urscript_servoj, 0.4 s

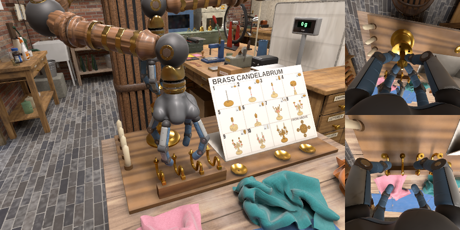R joints 24 66 -93 74 65 -78 8, 771 -75 138, 6 0 -100, 71 70 4, 87, tips 0 -54 178, 54 0 179, 0 53 179, -54 0 179. L joints 22 77 -103 115 72 -84 60, 506 -49 239, 1 0 -100, -81 59 0, 24, tips 0 22 178, 23 -1 179, -1 -22 179, -21 0 179. Torso joints 562. Base. Camera 1278 -249 515, -86 27 -44, 32 95 -4
servoj([0.4254, 1.1530, -1.6258, 1.2904, 1.1297, -1.3686, 0.1399]) # right
rq_move(141) # right
set_thumb([0.000, -0.054, 0.178]) # right
set_index([0.054, 0.000, 0.179]) # right
set_middle([0.000, 0.053, 0.179]) # right
set_ring([-0.054, 0.000, 0.179]) # right
servoj([0.3768, 1.3404, -1.7940, 2.0047, 1.2561, -1.4719, 1.0424]) # left
rq_move(223) # left
set_thumb([0.000, 0.022, 0.178]) # left
set_index([0.023, -0.001, 0.179]) # left
set_middle([-0.001, -0.022, 0.179]) # left
set_ring([-0.021, 0.000, 0.179]) # left
set_torso([0.562])
set_base([0.000, 0.000, 0.0000])

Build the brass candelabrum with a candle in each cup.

servoj([0.4259, 1.1529, -1.6260, 1.2913, 1.1293, -1.3686, 0.1405]) # right
set_thumb([0.000, -0.053, 0.178]) # right
set_index([0.053, 0.000, 0.179]) # right
set_middle([0.000, 0.054, 0.179]) # right
servoj([0.3579, 1.4199, -1.8484, 2.0037, 1.3059, -1.3843, 0.2794]) # left
rq_move(242) # left
set_thumb([0.000, 0.012, 0.174]) # left
set_index([0.007, 0.000, 0.171]) # left
set_middle([0.000, -0.007, 0.171]) # left
set_ring([-0.007, 0.000, 0.171]) # left
set_base([0.000, 0.000, -0.0001])
